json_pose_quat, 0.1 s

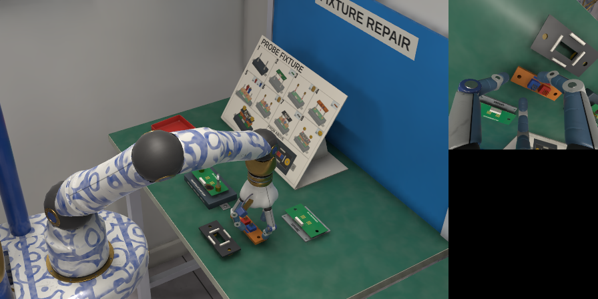R 492 -71 54, -1 1 -100, -15 99 1, 56, tips 0 -36 146, 31 18 147, -31 18 146. Base. Camera -8 -1093 1131, 30 75 -60, 93 -37 0
{"arm": {"position": [0.492, -0.071, 0.054], "rotation": [0.003, 0.074, -0.997, -0.004], "gripper": 0.056, "thumb": [0.000, -0.036, 0.146], "index": [0.031, 0.018, 0.147], "middle": [-0.031, 0.018, 0.146]}, "base": [0.000, 0.000, 0.000]}

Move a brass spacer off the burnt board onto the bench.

{"arm": {"position": [0.492, -0.069, 0.060], "gripper": 0.049, "thumb": [0.000, -0.031, 0.146], "index": [0.025, 0.015, 0.147], "middle": [-0.026, 0.016, 0.146]}}
